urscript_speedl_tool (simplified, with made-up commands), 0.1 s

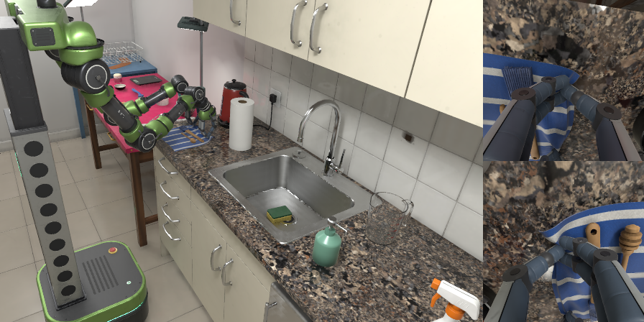R -129 841 1725, 0 100 0, -83 0 -56, 0, tips 0 -7 146, 12 3 147, -12 0 146. L -215 840 1857, 0 100 0, 83 0 56, 0, tips 0 5 146, 12 -1 147, -12 -2 147. Base. Camera 1774, 2 50 87, 100 -5 0

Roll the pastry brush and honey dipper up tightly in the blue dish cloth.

right: speedl(in_tool([0.002, 0.019, -0.038, 0.12, -0.02, 0.00]), a=5)
right: rq_move(255)
right: set_thumb([0.000, 0.000, 0.000])
right: set_index([0.000, 0.000, 0.000])
right: set_middle([0.000, 0.000, 0.000])
left: speedl(in_tool([-0.001, -0.013, -0.037, -0.10, -0.04, 0.00]), a=5)
left: rq_move(255)
left: set_thumb([0.000, 0.000, 0.000])
left: set_index([0.000, 0.000, 0.000])
left: set_middle([0.000, 0.000, 0.000])
set_base([0.000, 0.000, 0.00])
